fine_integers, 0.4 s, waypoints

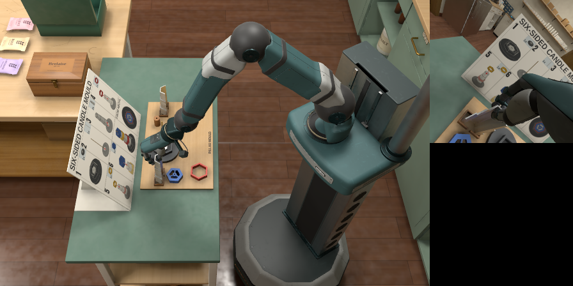R 527 -269 131, -1 -2 -100, 87 -50 0, 0, tips 15 39 125, 24 53 126, 6 53 126. Base. Camera 788 530 1418, -30 -48 -82, -86 51 2
52735,-26880,13071,27116,15686,-276,0,1508,3877,12463,2401,5308,12554,599,5310,12598,0,0,0

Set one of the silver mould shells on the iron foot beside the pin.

51986,-31230,16436,26103,16115,-1421,0,1594,4520,12275,2321,4977,12446,572,4971,12453,5,0,-1
